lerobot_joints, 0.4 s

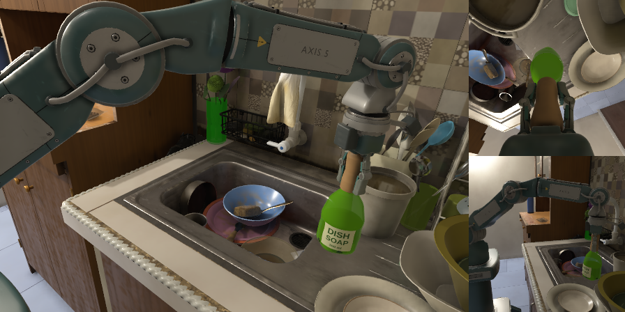R joints 35 48 50 0 83 -1, 551 -379 160, -1 1 -100, -57 -82 0, 32. Base. Camera 61 -478 420, 73 52 -43, 59 -80 4
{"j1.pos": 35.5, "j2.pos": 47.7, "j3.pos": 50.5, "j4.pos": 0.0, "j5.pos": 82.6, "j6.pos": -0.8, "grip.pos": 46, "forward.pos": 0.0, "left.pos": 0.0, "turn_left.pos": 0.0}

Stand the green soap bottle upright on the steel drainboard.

{"j1.pos": 36.5, "j2.pos": 53.3, "j3.pos": 42.0, "j4.pos": 0.2, "j5.pos": 85.1, "j6.pos": -6.5, "grip.pos": 32, "forward.pos": 0.1, "left.pos": -0.1, "turn_left.pos": 0.0}
